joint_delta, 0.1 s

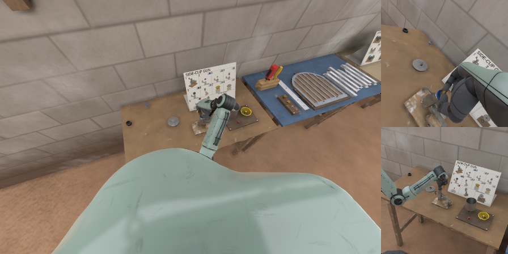R joints 45 17 106 33 -101 -48, 519 -275 162, 0 0 -100, 96 27 0, 1, tips 23 41 129, 24 67 131, 8 54 85, -14 50 76. Torso joints 740. Base. Camera 92 -25 863, 46 -18 -87, -36 -93 0

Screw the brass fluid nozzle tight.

R499499501499501500505t501496500i500505500m500500500r500500499 B500500500
